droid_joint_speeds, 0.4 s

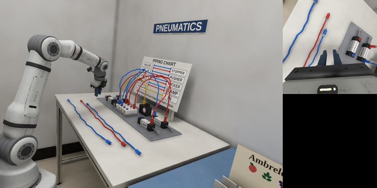R joints 2 13 94 20 56 79, 622 46 927, 31 28 -91, 95 -4 32, 20. Torso joints 253. Base. Camera -343 -658 1240, 90 37 -24, 40 -91 11

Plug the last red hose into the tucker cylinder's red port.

[-0.14, 0.03, 0.12, 0.67, -0.17, 0.42, 0.81, 0.000, 0.000, 0.000, 0.000]
